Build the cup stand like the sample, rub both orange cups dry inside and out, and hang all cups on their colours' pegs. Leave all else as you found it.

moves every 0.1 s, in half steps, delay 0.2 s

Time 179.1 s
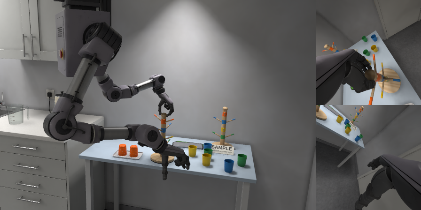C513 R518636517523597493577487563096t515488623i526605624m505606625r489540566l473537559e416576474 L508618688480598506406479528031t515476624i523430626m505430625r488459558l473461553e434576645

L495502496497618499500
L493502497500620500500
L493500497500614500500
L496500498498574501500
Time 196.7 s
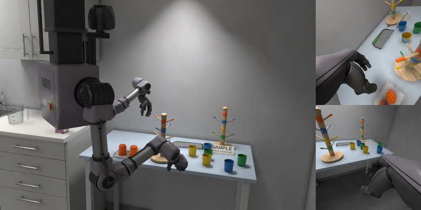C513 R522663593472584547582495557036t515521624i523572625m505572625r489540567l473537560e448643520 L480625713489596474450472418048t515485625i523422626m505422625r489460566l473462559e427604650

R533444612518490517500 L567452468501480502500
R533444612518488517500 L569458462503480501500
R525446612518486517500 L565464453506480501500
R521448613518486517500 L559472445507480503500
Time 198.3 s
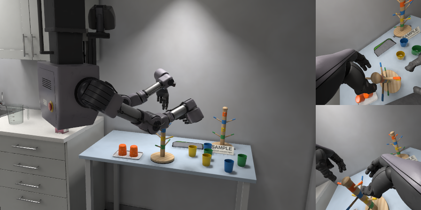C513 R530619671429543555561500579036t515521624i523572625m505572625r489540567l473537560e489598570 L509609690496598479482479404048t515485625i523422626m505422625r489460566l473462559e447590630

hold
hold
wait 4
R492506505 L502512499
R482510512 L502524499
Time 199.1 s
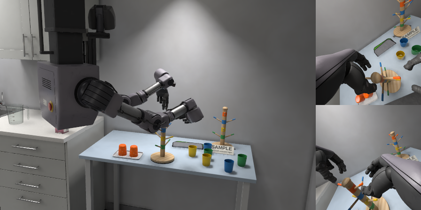C513 R530619671428542556562500579036t515521624i523572625m505572625r489540567l473537560e489598570 L508609690496598479482479404048t515485625i523422626m505422625r489460566l473462559e447590630

R475514516500502500500 L501534497
R476514518 L499536496
R478512517 L501532494
R483510514 L501526494
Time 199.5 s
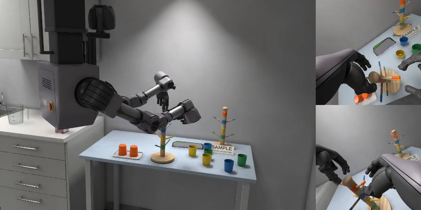C513 R526622674429542556562500578036t515521624i523572625m505572625r489540567l473537560e486600572 L509615689496598479482479404048t515485625i523422626m505422625r489460566l473462559e446593629

R488508510 L501518497
R493506507 L499512498
hold
R498500501
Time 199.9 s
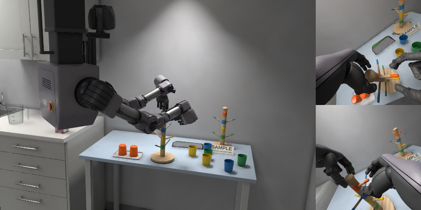C513 R523623676429542556562500578036t515521624i523572625m505572625r489540567l473537560e484600573 L509619688496598479482479404048t515485625i523422626m505422625r489460566l473462559e446595628

hold
L500500500
Rt500502500i500499500m500498500
Rt500506500i500496500m500495500
R500502500
Rt500505500i500496500m500495500
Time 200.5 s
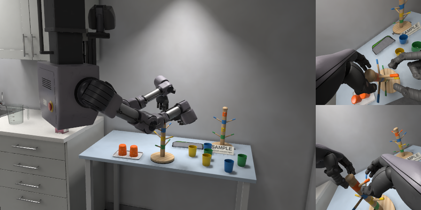C513 R523623677429542556562500578032t515523624i523571625m505570625r489540567l473537560e484600573 L509619688496598479482479404048t515485625i523422626m505422625r489460566l473462559e446595628

Rt500505500i500496500m500495500
Rt500504500i500496500m500495500
Rt500504500i500496500m500495500
Rt500504500i500495500m500495500
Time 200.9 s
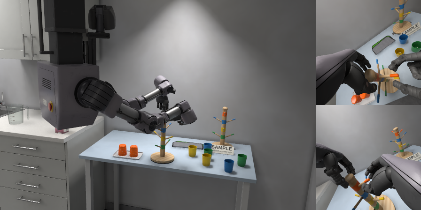C513 R523624677429542556562500578020t515530625i522566625m505564625r489540567l473537560e484600573 L509619688496598479482479404048t515485625i523422626m505422625r489460566l473462559e446595628

Rt500504500i500495500m500495500
Rt500505500i500495500m500495500
Rt500505500i500495500m500495500
Rt500505500i500495500m500495500
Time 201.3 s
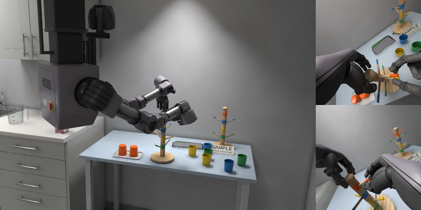C513 R523624677429542556562500578010t515534625i522560625m505558625r489540567l473537560e484600573 L509619688496598479482479404048t515485625i523422626m505422625r489460566l473462559e446595628

Rt500505500i500495500m500495500
Rt499500500i500495500m500499500
Ri500495500
R498500501t500508498i500498499m500496498r500500499l500500499
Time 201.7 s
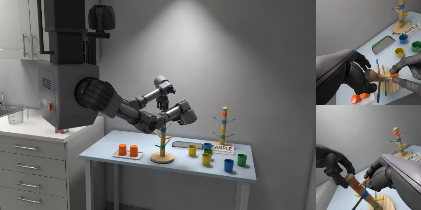C513 R523624676429542556562500578002t515538625i521555626m505554626r489540567l473537560e484600573 L509619688496598479482479404048t515485625i523422626m505422625r489460566l473462559e446595628

Rt502517494i500495497m500492496r500500497l500500498
Rt502520493i500495497m500491496l500500497
Ri499494497r500500497
Rt502516494i499493497m500490495r500500497l500500497
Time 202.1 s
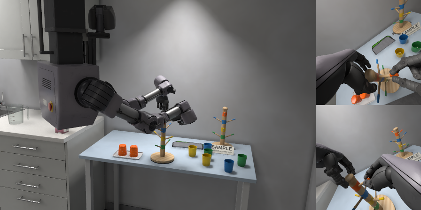C513 R523624677429542556562500578000t515540624i521554625m505554626r489540564l473538558e484600573 L509619688496598479482479404048t515485625i523422626m505422625r489460566l473462559e446595628

R498500501m500491495r500500497
Rr500500497l500500498
R497500502r500500497l500500498
hold
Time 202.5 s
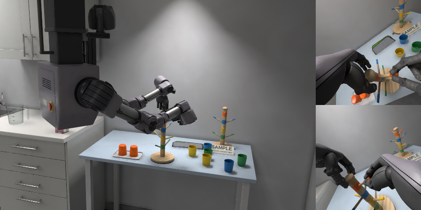C513 R523624677429542556562500578000t515541624i521554625m505554625r489540560l473538555e484600573 L509619688496598479482479404048t515485625i523422626m505422625r489460566l473462559e446595628

Rt501517493i499492497r500501497l500501498
Rt502519492i499491497m500490495l500501498
Rt502521491i499490496m500489494
Rt502522491m500488494r500501499l500501498 Lt500498500i500502500m500502500
L500500500501506502500t500495500i499506500m500505500
Ri499490496r500501499l500501499 L500500500501512502500t500491500i499509500m500508500
L500500500500514500500t500489500i499511500m500510500
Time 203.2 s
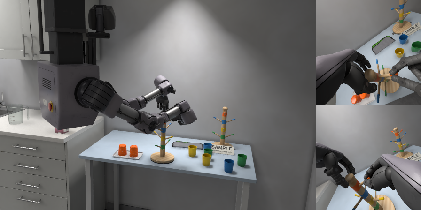C513 R523624677429542557562500578000t515541624i521554625m505554626r488542557l472539551e484600573 L509619688496598479481479404045t515484625i523424626m505423625r489460566l473462559e446595628

L500500500500520500500t500495500i499506500m500505500
L502500499500554500500t500500499i500502499m500501499
L502502496500592500500t501492498i500505498m500503498r500500499l500500499
L501502497499612498500t501485496i499508498m500507497r500500497l500500497
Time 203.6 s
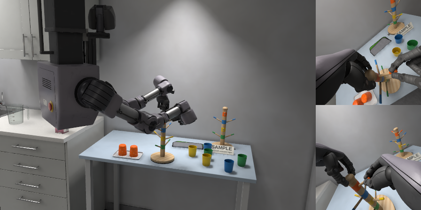C513 R523624677429542557562500578000t515542624i521554625m505554626r488542556l472539551e484600573 L509619688491598481461479410034t515478625i523430626m505428626r489460566l473462559e445597629

L501500497499614498500t501481495i499509498m500509497
L501500497500616500500m500508498r500500497
L499500496500616500500t501481495i499509498m500508498r500500497l500500498
L498500497500616500500l500500498
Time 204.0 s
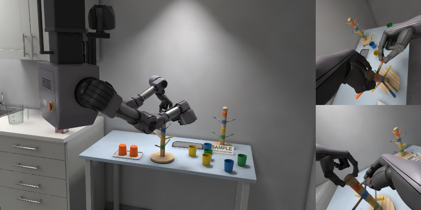C513 R522624677429542557562500578000t515542624i521554625m505554626r488542556l472539551e483600573 L509619688480598493408479466032t515477624i522431625m505430625r489460563l473462557e441598635

L498500497497618499500r500500497l500500498
L499500498497616499500r500499497l500500498
L499498498497610499500
L499498498499568498500t499481495i499507498r500499497l500499498
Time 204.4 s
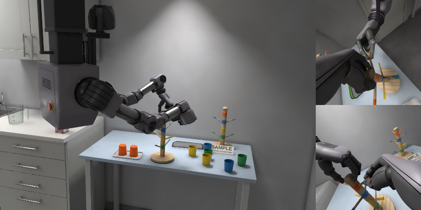C513 R522624677429542557563500578000t515541624i521554625m505554626r488542556l472539551e483600573 L508619688481598510414479546032t516478624i522432625m505431625r489460559l473462554e442586644

L499498498499528498500
hold
Lr500499499l500499499
Lt499486497i500506499m500505499
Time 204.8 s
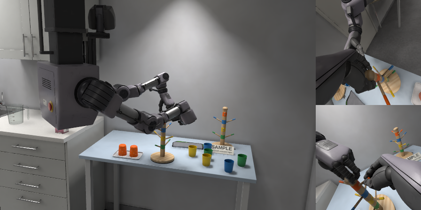C513 R522624677429542557563500578000t515541624i521554625m505554626r488542556l472539551e483600573 L508619688486598515431480570032t516478624i522432625m505430625r488459557l473462552e443578646

L502500499501494502500t500495499i500502499m500502499
L504500499501480502500t500501500i500499500m500499500r500501501l500501501
L504500499500442500500
L504500502500406500500i500499500m500499500
L501502502498386501500t501500500i500498500m500498500
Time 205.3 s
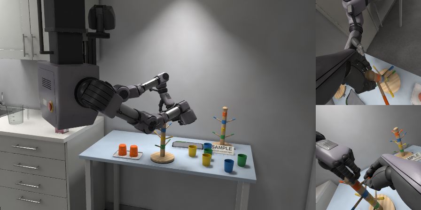C513 R522624677429542557562500578000t515541624i521554625m505554626r488542556l472539551e483600573 L509619688484598514425479562035t515480624i522431625m505430625r488458557l473461552e443583645

L501500504498380501500t501502500i500497500m500497500
Rt502518492i499491496m500489494r500501500l500501500 L501500504500382500500i500497500m500497500
Rt501515494i499493497m500491495 L499500506500382500500
R500500500 L501500504501382502500i500498500
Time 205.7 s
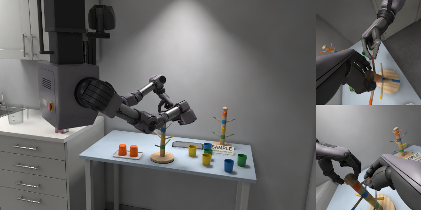C513 R522624677429542556562500578000t515542624i521554625m505554626r488542556l472540551e483600573 L509619688480598495405479479039t516482624i523428625m505427625r488459557l473462553e441597637

L499500506501380502500t499500500i500498500m500499500r500501503l500500502
L498502504501380502500
L495502503501390502500
L498498501503428501500
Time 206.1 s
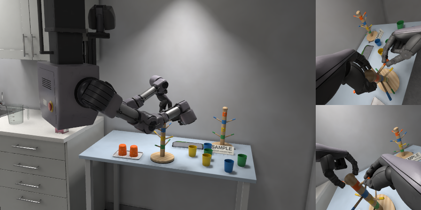C513 R522624677429542556562500578000t515541624i521555625m505554626r488543556l472540551e483600573 L509619688489598482444479420041t516482624i523426625m505425625r488459558l473462554e444598629

L498498501501470502500
L500500500
L501500502501500502500
hold
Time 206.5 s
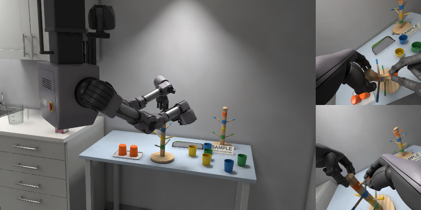C513 R522624677429542556562500578000t515541624i521555625m505554625r488543556l472540551e483600573 L509619688497598479483479404042t515482624i523426625m505425625r489460560l473462555e446595628

L500500500r500500502l500500502
Lt500498500m500501500r500500506l500501505
L500502500500506500500t500494500i500504500m500505500
L500500500500512500500t500491500i499508500m500508500
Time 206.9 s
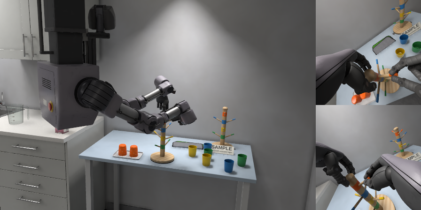C513 R522624677429542556562500578000t515541624i521555625m505554625r488543556l472540551e483600573 L509619688496598480483479404042t515482624i523426625m505425625r489460561l473462556e446595628

L500500500500514500500t500495500i500504500m500499500
L501500497500522500500t500501500i500499500m500501500
L502500496498556501500t500494498i500502499m500504498r500500499l500500499
L502502496498592501500t500488497i500506499m500509498r500500497l500500497
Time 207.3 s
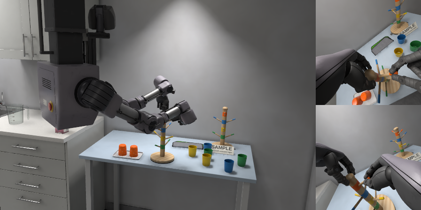C513 R522624677429542556562500578000t515541624i521555625m505554625r488543556l472540551e484600573 L509619689495598480475480405034t516477625i523429625m505427626r489460566l473463560e445596628

L502500496499610498500t500488497m500508498
L501500497499614498500t500487497i500506499m500508498r500500497
L501500497500614500500t500485497i500506499m500508498r500500497l500500498
L501500497500616500500t500483496m500509498l500500498
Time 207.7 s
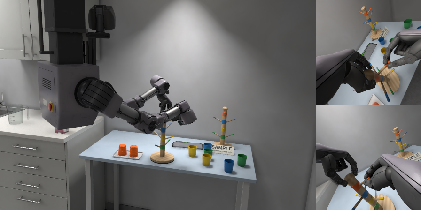C513 R522624677429542556562500578000t515541624i521555625m505554625r488543556l472540551e483600573 L509619688483598487423479440032t516476624i523430625m505428625r489460563l473463557e442598633

L501500497499616498500r500500497l500500498
L499502498499616498500t498482495m500507498r500499497l500500498
L499502498499614498500t497483496l500499498
L498502497498608501500r500499497l500499498
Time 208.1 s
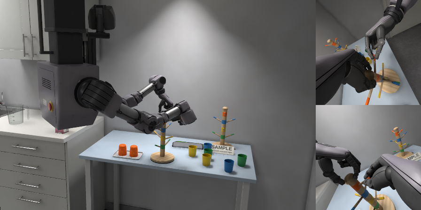C513 R522624677429542557562500578000t515541624i521555625m505554625r488543556l472540551e483600573 L509619688479598504404479517030t518476624i522432625m505430625r489460560l473463555e441591642

L499502498498570501500
Rm500491496 L499502498
Rt502516494i499492497 Lt496485496i500502500r500499499l500499499
Lm500507498
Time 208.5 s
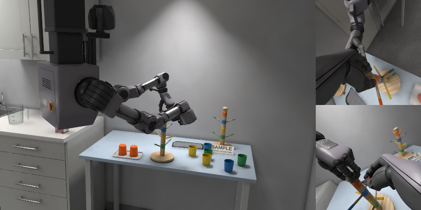C513 R522624677429542557562500578000t515541624i521555625m505554625r488543556l472540551e484600573 L508619688485598515431479569026t518474624i522435624m505430625r488458557l473462553e444578646

Rt501515494 Lr500499499l500499499
L502500499500500500500l500499499
hold
Li500500499l500499499
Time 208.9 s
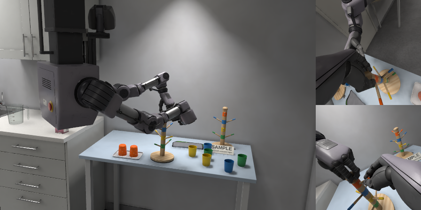C513 R522624677429542557562500578000t516541624i521555625m505553625r488543556l472540551e484600573 L508619688485598515431479569026t517474624i522437624m505430625r488457556l472461552e443578646

hold
L502500499500500500500
hold
hold
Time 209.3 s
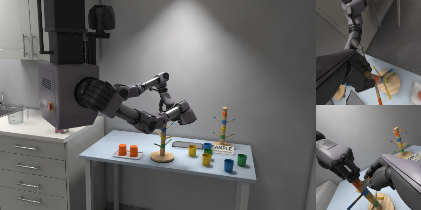C513 R522624677429542557562500578000t516541624i521555625m505553625r488543556l472540551e484600573 L508619688486598516431479570025t516473624i522437623m505429625r488457555l472460551e443578646

L502500499m500508497
L502500499500498500500t498490497m500506498
L503502498498494501500t499497499m500502499
L507506496498478501500t500501500m500500501
L508504497500440500500i500499500m500499500
L504504499500402500500t500499500i500498500
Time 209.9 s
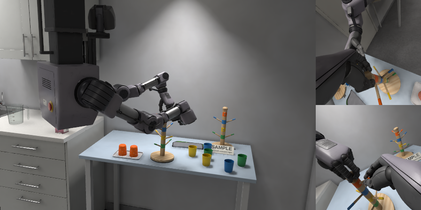C513 R522624677429542557562500578000t516541624i521555625m505553625r488543556l472540551e483600573 L508619688485598515429479568027t516475624i522437623m505429625r488457555l472460551e443579646

L503504501500382500500t500499500i500498500m500498500
L503502505500380500500t500500499i500496500m500496500
Rt501516493 L503500505500378500500t500501499i500496500m500496500
Rt501515494 L502500506500378500500t500501499m500498500
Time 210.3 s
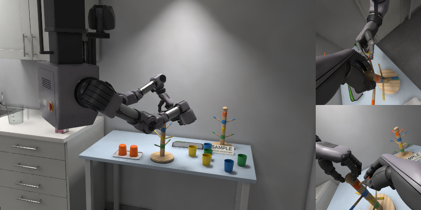C513 R522624677429542556562500578000t516541624i521555625m505552625r488543556l472540551e483600573 L508619688479598502403479509033t516479624i522433624m505427625r488457555l472460551e441595639

Rt501517493i499491497m500491496 L501500504500378500500i500498500
Rt501516494i499492497m500492496 L499500503500378500500i500500501
Rt501515494 L498500504501380502500i500501500
Rm500493496 L497500502501392502500t500500501i500502500
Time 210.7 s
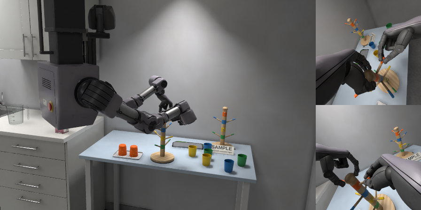C513 R522624677429542556562500578000t516541624i521555625m505552625r488543556l472540551e483600573 L509619688485598485430479432038t516480623i523429624m505424625r488457555l472460551e443598631

Rt501517493i499491497m500492496 L497500502503432501500i500503499
Rt502520492i499490496m500491495 L497500499501474502500i500504499
Rt502522490i499489495m500490494
Rt501515494i499492497m500493496 Li500505499
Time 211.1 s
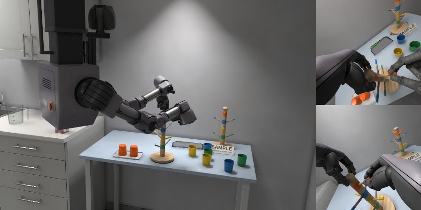C513 R522624677429542556562500578000t516541624i521555625m505552625r488543556l472540551e483600573 L509619688497598480482479404039t515480624i523428624m505424626r488457555l472460551e446595628

L499500498500502500500t500498500i500498501m500503500r500503511l501503509
L500500500500508500500t500496500i500497501m500506500
L500500500500514500500t500496500m500501500
L500500500501516502500t499496500
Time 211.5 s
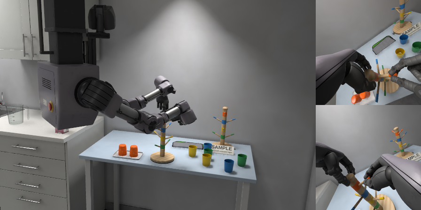C513 R522624677429542556562500578000t516542624i521555625m505552625r488543556l472540551e483600573 L509619688497598479482479404038t516479624i523427625m505425626r489460560l473462555e446595628

L501500497500524500500t499500500m500502499
L503500498500558500500t500494499i500503500m500507499r500499499l500500499
L503500498500594500500t501487497i499507499m500510497r500500497l500500497
L502500496500612500500t502483496i499509499m500512497
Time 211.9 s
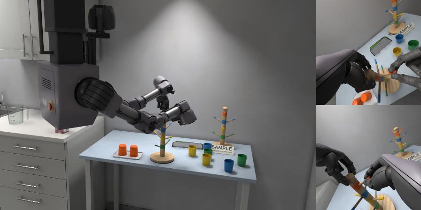C513 R522624677429542556562500578000t516542624i521555625m505552625r488543556l472540551e484600573 L509619688493598480467479408036t515476624i523426625m505425626r489460566l473463560e444597629

L501500497500616500500r500500497
L499500498500614500500t498483495m500512497r500500497l500500498
Rt501516493 L498500501500614500500t495485495r500500497l500500498
Rt502518492i499490496m500492495 L497502502500618500500t493487496i500502499r500500497l500500498
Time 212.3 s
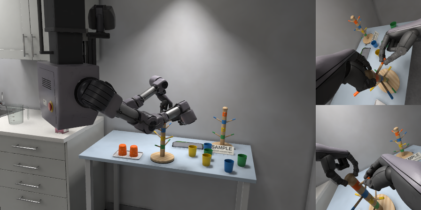C513 R522624677429542556562500578000t516541624i521555625m505552625r488543556l472540551e483600573 L509619687481598492411479459027t520472624i522433624m505428625r489460563l473463557e442597635

Rt502520491i499489495m500491495 L497502502498616501500r500500497l500500498
Rt502520491i499488495 L496502501498614501500t494492498m500510497l500499498
Ri499487495 L494502502497604499500t498490497i500502500m500509497r500499497l500499498
L497502502497564499500i500503500m500508498l500499498
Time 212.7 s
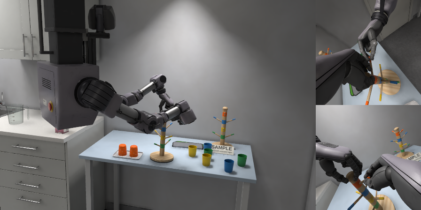C513 R522623677429542557562500578000t516544623i521557626m505548623r488543556l472540551e483600573 L509619687480598509410478539015t518464622i522436623m505433625r489460559l473463554e442586644

Lt500493498i500503500
Lt499494499i500503500m500506499r500499499l500499499
L498498501t498496500r500498499
Lt498501501i500500501m500504499l500499499
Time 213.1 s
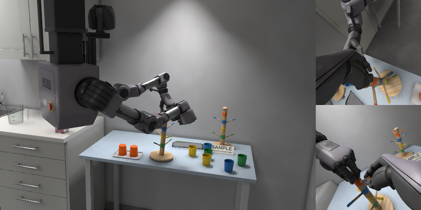C513 R522623677429542557562500578000t516544623i521557626m505548623r488543556l472540551e483600573 L509620687485598515432479570005t518458620i522438623m505437624r488459557l473462552e444577646

Lt497504502m500503500l500499499
Lt497505502i500498501m500502500
L498496501t497511503i501495501m500497501r500501503l500500502
L497496499t497521504i501488501m500489501r500503506l500501504
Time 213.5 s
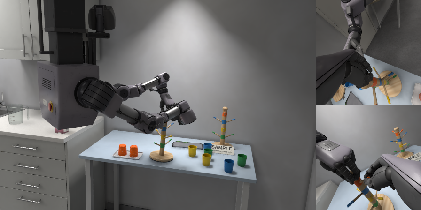C513 R522624677429542557562500578000t516544623i521557626m505548623r488543556l472540551e483600573 L508620687485598514432479570003t518457621i522439624m505438624r488457556l472460551e444578646

L498494497t497526503i501485501m500485501r500501507l501503506
L498492497t498523501i501488500m500487500r500501506l501502506
L497488495500500500500t498516500r500501505l500501505
L498482497t498509499
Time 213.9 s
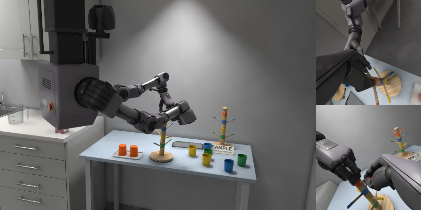C513 R522624677429542557562500578000t516544623i521556626m505548623r488543556l472540551e483600573 L508618687485598515431479570042t516482625i523424626m505425626r489459563l473463557e443579646

R500500500 L498476501500496500500t499501500
R497500499501500497500t501515494i499490496m500496498 L499472506500490500500t500497500r500500501
R493500497t501512495i499491497m500497499 L499474510500478500500
R491500497502500496500 L499480513500464500500
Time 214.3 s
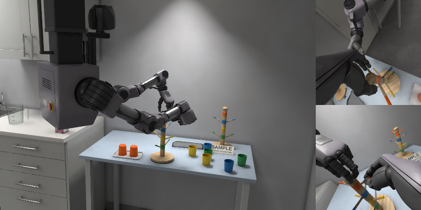C513 R522624677429542557562500578000t516544623i521556626m505548623r488543556l472540551e483601573 L508614687485598514429479568051t514488624i523422625m505422625r489460566l473463559e443580646

R489500498 L498488516500446500500
R488500496503500498500t501514494i499489496m500496498 L500496514500434500500t500499500
R486502497t501516493i499488495m500495497 L500500512498424501500
R486502500502500499500t502518492i499487495m500494497 L500502507500422500500
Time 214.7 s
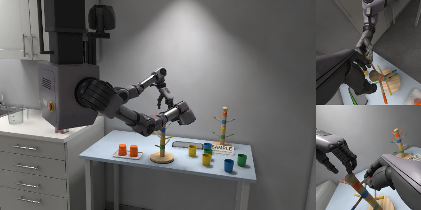C513 R521624676430543557563497578000t516545623i521557626m505548623r488543556l472540551e481604572 L507611689481598508410480539048t515485624i523422625m505422625r489460566l473463559e442585645

R486502500501500497500m500494497 L499500506501420502500
R486504500 L498500504501418502500
R488504500502498499500 L499500503500416500500
R491506501 L499502503500418500500
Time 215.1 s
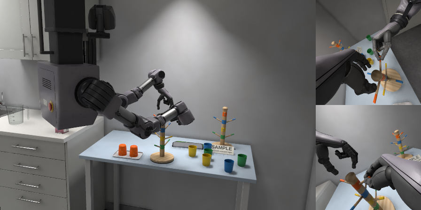C513 R520624675432544558563495578000t516545623i521556626m505548623r488543556l472540551e478607571 L507611690479598496404479483048t515485624i523422625m505422625r489460566l473463559e442592640

R491506501 L499500503500420500500
L498502504500418500500
L497502502501420502500
L497500502501422502500
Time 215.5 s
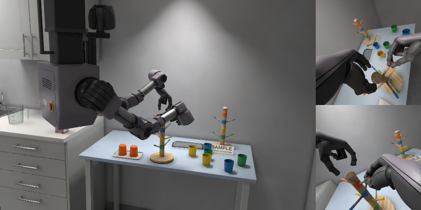C513 R519624675431543558562494578000t516546623i521556626m505548623r488543556l472540551e478607571 L508611690486598485430479432048t515485624i523422625m505422625r489460566l473463559e443595634

L498498501500430500500
L497500502500444500500
L498502501500460500500
L497502499501474502500
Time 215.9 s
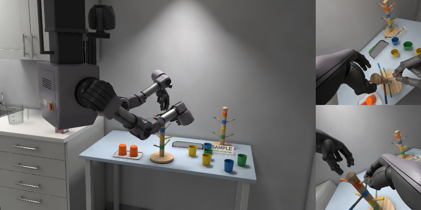C513 R519624675431543558562494578000t516546623i521556626m505548623r488543556l472540551e478607571 L508611691495598480474479406048t515485624i523422625m505422625r489460566l473463559e446593631

L497500499501488502500
L498500501500496500500
hold
hold
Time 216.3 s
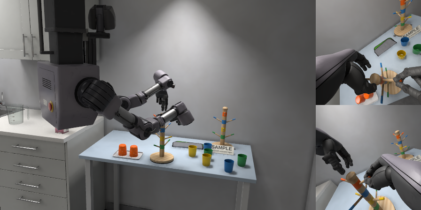C513 R519624675431543558562494578000t516546623i521556626m505548623r488543556l472540551e478607571 L508611690496598480482479404048t515485624i523422625m505422625r489460566l473463559e447592630

hold
hold
hold
L496500501
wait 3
L496510498
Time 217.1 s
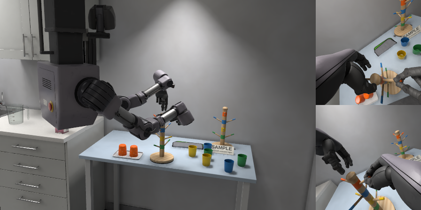C513 R519624675431543558562494578000t516546623i521556626m505548623r488543556l472540551e478607571 L507611691497598480482479404048t515485624i523422625m505422625r489460566l473463559e446592631

R494502502 L497520495
L497526492
R495502503 L496528491
L496526493
